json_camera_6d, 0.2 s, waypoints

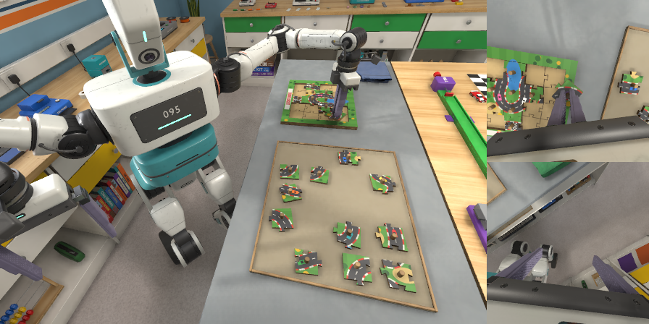R -331 174 476, 8 70 71, -81 47 -36, 128. L 361 -197 933, 8 71 70, 7 70 -71, 10. Base. Camera 628, -8 -70 -71
{"right": {"position": [-0.331, 0.174, 0.476], "rotation": [0.585, 0.544, -0.601, -0.807, 0.466, -0.364], "gripper": 0.128}, "left": {"position": [0.361, -0.197, 0.933], "rotation": [0.994, -0.105, -0.008, 0.068, 0.701, -0.710], "gripper": 0.010}, "base": [0.000, 0.000, 0.000]}

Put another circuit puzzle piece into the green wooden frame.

{"right": {"position": [-0.331, 0.174, 0.476], "rotation": [0.585, 0.545, -0.601, -0.807, 0.465, -0.364], "gripper": 0.128}, "left": {"position": [0.387, -0.233, 0.966], "rotation": [0.937, -0.298, 0.183, 0.340, 0.650, -0.680], "gripper": 0.000}, "base": [0.000, 0.000, 0.000]}
